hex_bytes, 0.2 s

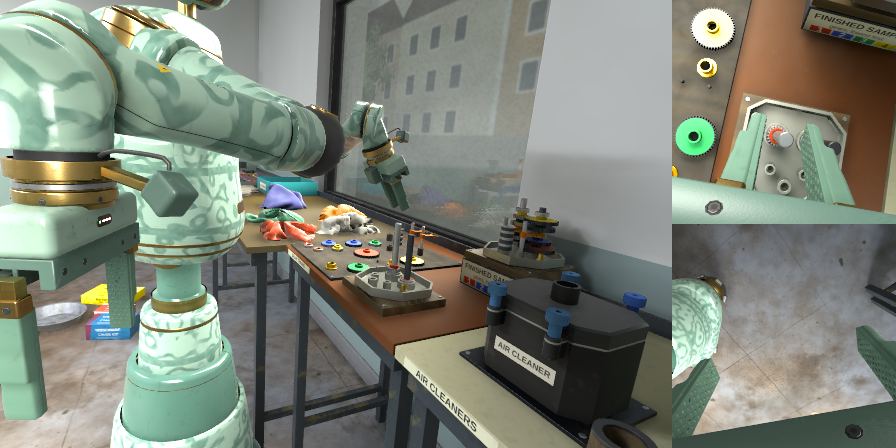R -193 173 269, 0 100 0, 4 0 -100, 110. L 158 132 870, 45 87 20, 41 0 -91, 29. Base. Camera 338, 1 21 98, 100 -6 0

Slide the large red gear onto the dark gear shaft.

80080080080080080000086E630838800800800BB9800800800
